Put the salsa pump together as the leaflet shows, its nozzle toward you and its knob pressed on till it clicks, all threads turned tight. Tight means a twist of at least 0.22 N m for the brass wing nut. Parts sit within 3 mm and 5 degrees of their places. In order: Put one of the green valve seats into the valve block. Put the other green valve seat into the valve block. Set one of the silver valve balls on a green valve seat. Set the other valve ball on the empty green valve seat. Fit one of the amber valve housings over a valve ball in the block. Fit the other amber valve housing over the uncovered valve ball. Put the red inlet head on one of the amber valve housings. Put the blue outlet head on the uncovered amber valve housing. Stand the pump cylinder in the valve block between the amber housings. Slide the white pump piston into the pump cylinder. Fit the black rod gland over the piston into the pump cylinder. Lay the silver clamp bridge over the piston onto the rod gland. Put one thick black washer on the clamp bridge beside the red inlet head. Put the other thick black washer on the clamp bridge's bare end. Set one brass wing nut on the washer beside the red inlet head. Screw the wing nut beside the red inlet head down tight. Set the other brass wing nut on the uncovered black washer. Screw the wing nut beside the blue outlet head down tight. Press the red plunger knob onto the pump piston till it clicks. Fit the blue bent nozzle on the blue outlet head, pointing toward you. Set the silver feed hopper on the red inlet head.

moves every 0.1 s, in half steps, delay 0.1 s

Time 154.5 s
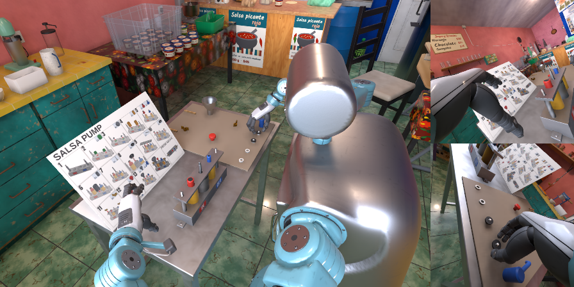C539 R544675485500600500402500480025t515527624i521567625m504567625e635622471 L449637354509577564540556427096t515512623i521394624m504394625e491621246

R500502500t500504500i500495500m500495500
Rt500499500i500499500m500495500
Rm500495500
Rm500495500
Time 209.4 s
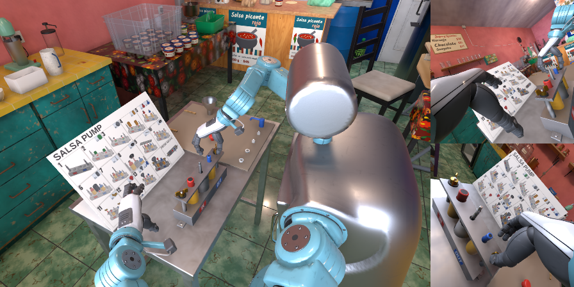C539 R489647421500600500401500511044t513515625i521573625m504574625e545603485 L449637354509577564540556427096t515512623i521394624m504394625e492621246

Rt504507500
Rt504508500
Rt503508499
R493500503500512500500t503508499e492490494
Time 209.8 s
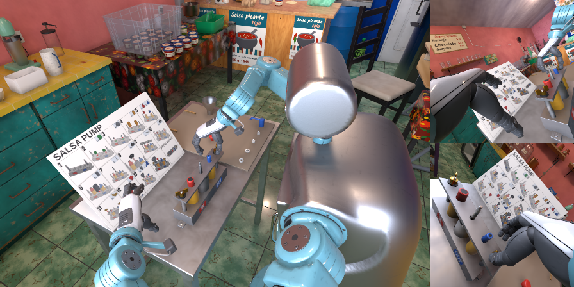C539 R489647421500600500401500511042t515517625i521573625m504574625e545603485 L449637354509577564540556427096t515512623i521394624m504394625e491621246

R488500507500526500500t503508499
R486500510500536500500t502508499
R485500514501538503500t502509499
R486500517501538503500t502510499
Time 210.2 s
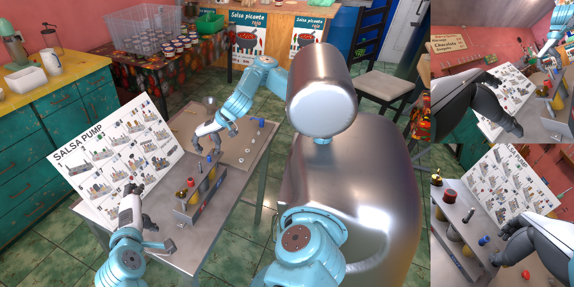C539 R487648423500600500405500532043t516516625i521573625m504574625e541601482 L449637354509577564540556427096t515512623i521394624m504394625e492621246

R486500520502538501500t502512499
R489500524500540500500t502514498
R490500525502540501500t501516498
R492500526502538501500t501518498e488486489
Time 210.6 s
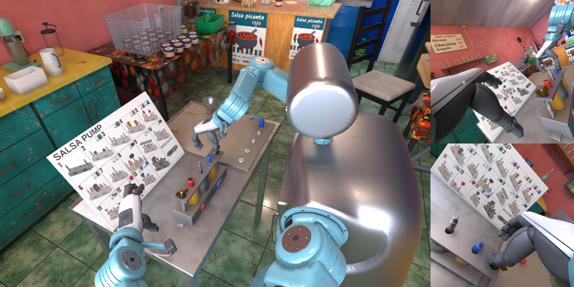C539 R486647426501600500417501556046t517512625i521573625m504574625e537601479 L449637354509577564540556427096t515512623i521394624m504394625e492621246

R494500527502538501500t500520497e494470491
R496500531501540503500t499523497e497468491
R497500532502540501500t499525496e495468487
R495500528502530501500t498527496e498474492
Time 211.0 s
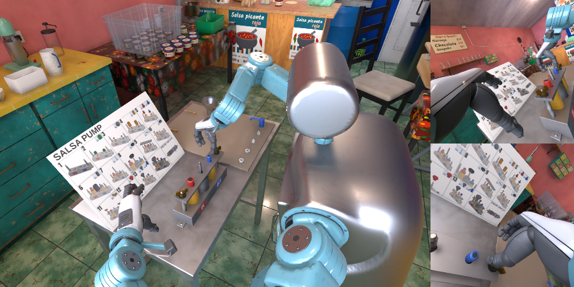C539 R487647429501600499435501576049t518510625i521573625m504574625e535595476 L449637354509577564540556427096t515512623i521394624m504394625e492621246

Rt497530495
Rt497532494
Rt497535493
Rt496536493
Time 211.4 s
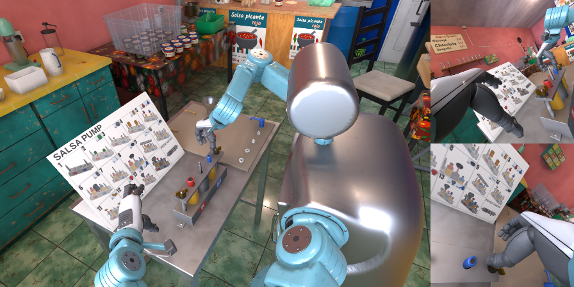C539 R487647430500600499439501580049t518509625i521573625m504574625e535593475 L449637354509577564540556427096t515512623i521394624m504394625e492620246

Rt496538492
Rt497540491
Rt497541490
Rt497542489
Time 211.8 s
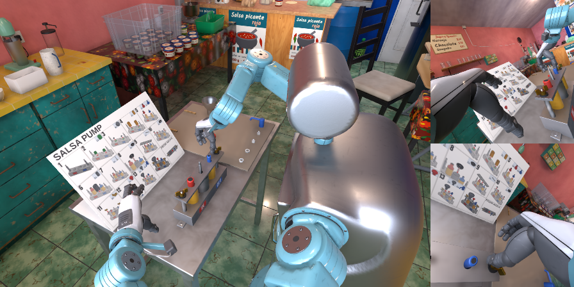C539 R487647429500600499440501580047t517512625i521573625m504574625e535593475 L449637354509577564540556427096t515512623i521394624m504394625e492620246

Rt497542488
hold
Rt496541487
Rt496541487
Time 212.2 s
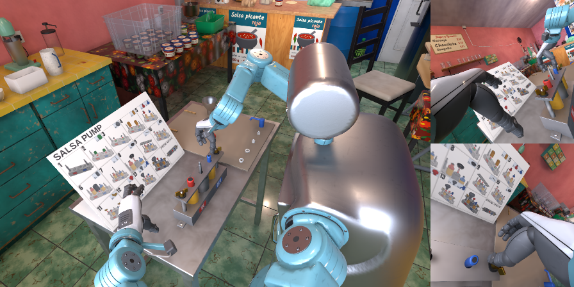C539 R487648429500600499440501580045t517514625i521573625m504574625e534593475 L449637354509576564540556427096t515512623i521394624m504394625e492620246

R497500512e501490496
R505500489e491470482
R510498478t497538487e488458472 Le501498498
R512494486t498531489e498462482
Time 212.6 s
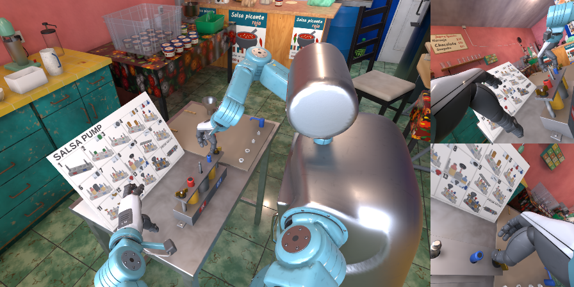C539 R489648425500600499440501580028t512531622i521573625m504574625e532588471 L449637354509577564540556427096t515512623i521394624m504394625e491620246

R511482498t499519492i500503500m500503500e510464492
R507466505t499510496i500504500m500504500e519456496
R503456521500496500500t498504498e536456508
R501456552500484500500t498500500
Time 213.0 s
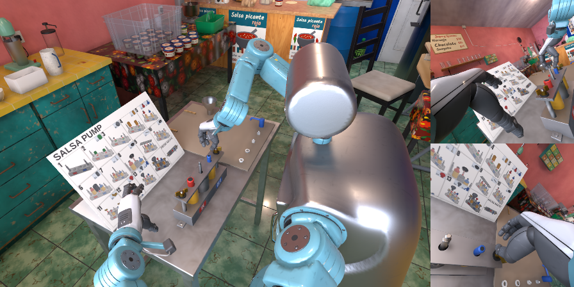C539 R490643425500600500439500580022t513540619i521577625m504577625e535580470 L449637354509577564540556427096t515512623i521394624m504394625e492620246

R501476576500472500500t500489504i500499500m500499500
R502502589500466500500t502479506i500499500m500499500
R503522592500464500500t503480504
R503534594500464500500t502486502
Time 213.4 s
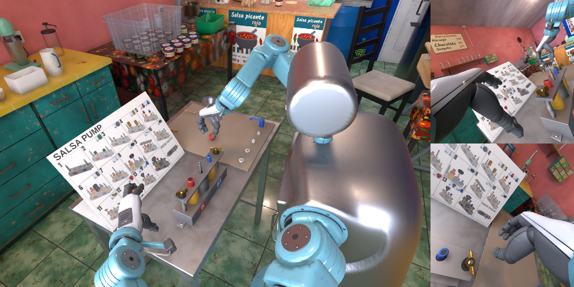C539 R490641440500600499425500566035t513527623i521576625m504577625e549583481 L449637355509577564540556427096t515512623i521394624m504394625e491620246

R503538594503464499500
R503540594502464501500
R503544592500464500500e588550524
R503550592500464500500e576540513
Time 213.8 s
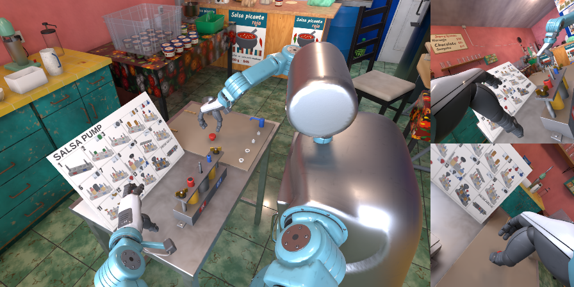C539 R491650462500600500409500541044t515518624i521576625m504577625e575599493 L449637354509577564540556427096t515512623i521394624m504394625e492620246

R502554579502468501500
R502556562502476501500
R502550540502484501500
R500536517
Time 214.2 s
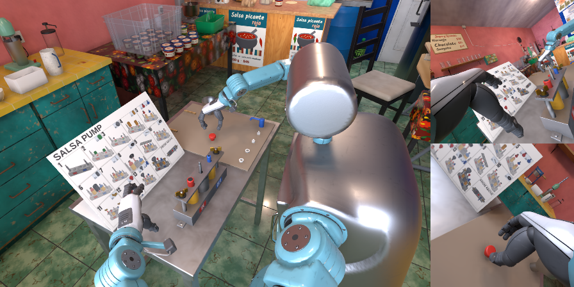C539 R491662476500600500403500524044t515517624i521576625m504577625e584605494 L449637354509577564540556427096t515512623i521394624m504394625e492620246

R501522503500498500500
hold
R500502500
hold
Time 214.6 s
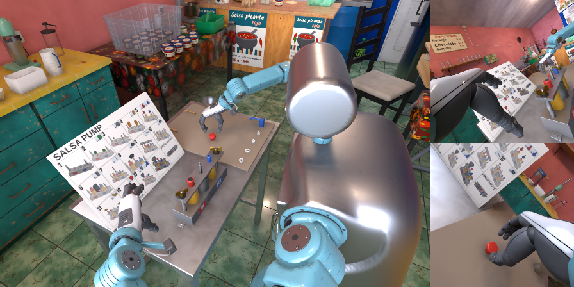C539 R491665476500600500403500523044t515517624i521576625m504577625e584606494 L449637354509577564540556427096t515512623i521394624m504394625e492620246

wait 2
R500512500
R500524500
R500534500
R500536500t501504500i500497500m500497500
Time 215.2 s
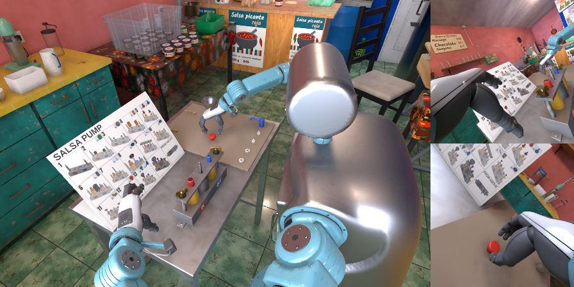C539 R491669476500600500403500523044t515517624i521576625m504577625e583607494 L449637354509577564540556427096t515512623i521394624m504394625e491620246

R500530500t501510500i500491500m500492500
R500520500t500513500i500488500m500488500
Rt500511500i500488500m500488500
Rt500507498i500494498m500498499
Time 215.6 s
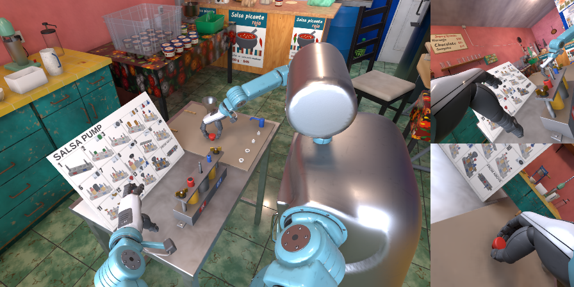C539 R491673477500600500403500523026t515526625i521567626m504567626e582608494 L449637354509577564540556427096t515512623i521394624m504394625e491620246

Rt502521493i499487495m500496497
R500502500t504534485i499480491m501492495
Rt504535485i499478492m501490496
Rt505534485i498476491m501487496
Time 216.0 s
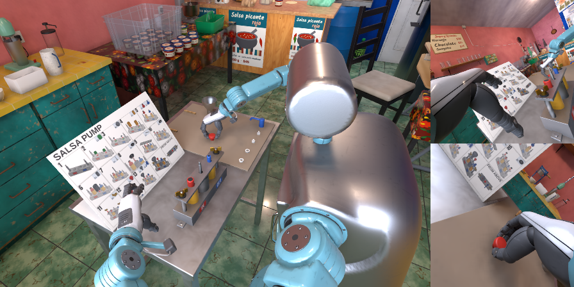C539 R491673477500600500403500523023t515530623i522566625m504568625e582608494 L449637354509577564540556427096t515512623i521394624m504394625e491620246

hold
Rm500487495
R500498500i500475491
R499480497
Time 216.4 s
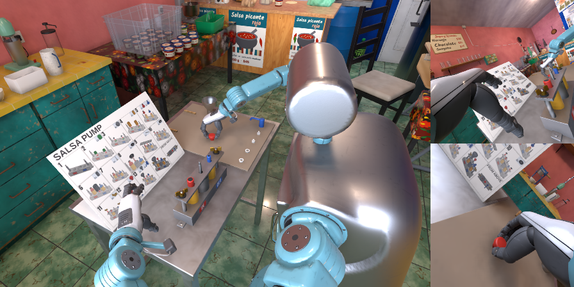C539 R491673476500600500403500523023t516529624i520567625m503567625e582608494 L449637354509577564540556427096t515512623i521394624m504394625e491620246

R498458492
R498438472
R493426449e484468499
R491428428t504533486i497477491m501488496
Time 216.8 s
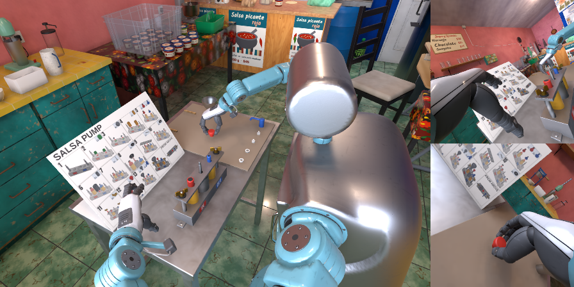C539 R490661471500600500403500523022t515529624i523566625m504567625e581604494 L449637354509577564540556427096t515512623i521394624m504394625e492620246

R490436416
R490448408t504532487i497478492m500489496
R488454404
R487458402t504531487e428450478
